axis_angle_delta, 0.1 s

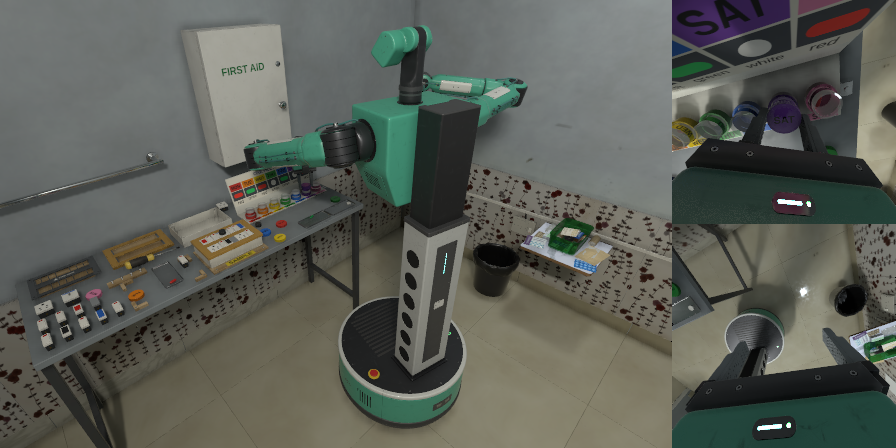R 404 -363 1075, 0 0 -100, -1 -100 0, 110. L 656 120 819, -1 0 -100, -21 -98 1, 47. Base. Camera -867 780 1605, 75 -40 -53, -49 -87 -3

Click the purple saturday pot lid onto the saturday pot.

right position: 0.0 0.0 0.0
left position: -0.1 0.0 -0.5; rotation: -0.84 0.54 -0.01 0.5; gripper: 6.2
base: 0.0 0.0 0.0
